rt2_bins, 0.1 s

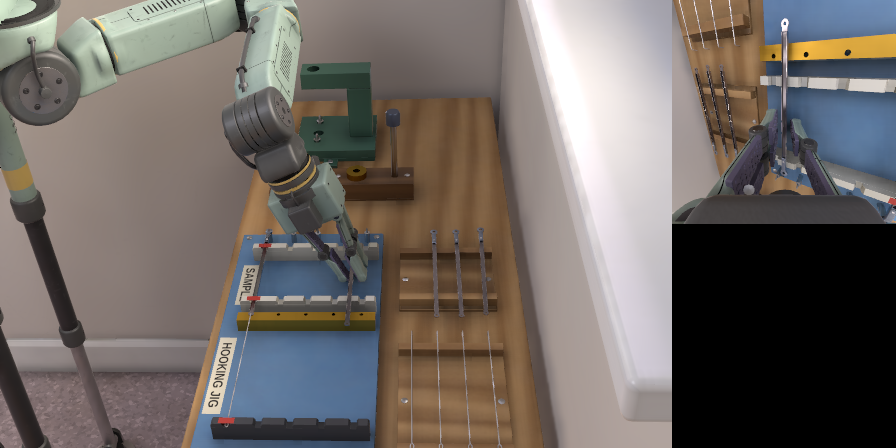R 654 -213 35, 40 -5 -92, -91 10 -40, 16. Camera 645 -1151 785, 0 81 -59, 100 -4 -6

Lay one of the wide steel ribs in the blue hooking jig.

0 128 128 128 131 143 128 221
